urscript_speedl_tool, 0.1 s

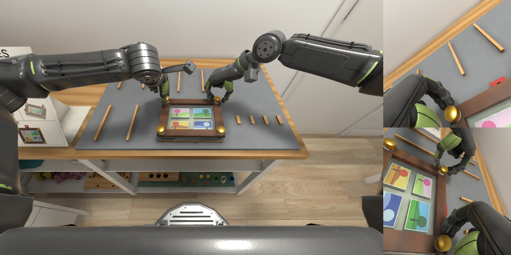R 96 376 407, 1 100 -1, -92 2 40, 30, tips 15 25 124, 24 69 126, 6 69 125, -10 40 64, -22 40 57. L -99 374 407, 0 100 0, 10 0 -100, 29, tips 15 -25 124, 24 -69 125, 7 -70 125, -10 -40 66, -21 -39 60. Base. Head 0 54. Camera 450, 0 81 59, 100 0 0

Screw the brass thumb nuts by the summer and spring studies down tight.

speedl(in_tool([-0.003, 0.004, 0.009, -0.06, 0.03, -1.78]), a=5) # right
rq_move(177) # right
set_thumb([0.000, 0.000, 0.000]) # right
set_index([0.000, 0.000, 0.000]) # right
set_middle([0.000, 0.000, 0.000]) # right
set_ring([0.000, -0.003, 0.014]) # right
set_little([0.000, 0.000, 0.000]) # right
speedl(in_tool([0.010, -0.002, -0.003, 0.02, 0.01, -1.85]), a=5) # left
rq_move(177) # left
set_thumb([0.000, 0.000, 0.000]) # left
set_index([0.000, 0.000, 0.000]) # left
set_middle([0.000, 0.000, 0.000]) # left
set_ring([0.000, 0.000, 0.000]) # left
set_little([0.000, 0.000, 0.000]) # left
set_base([0.000, 0.000, 0.00])
set_head([0.00, 0.00])
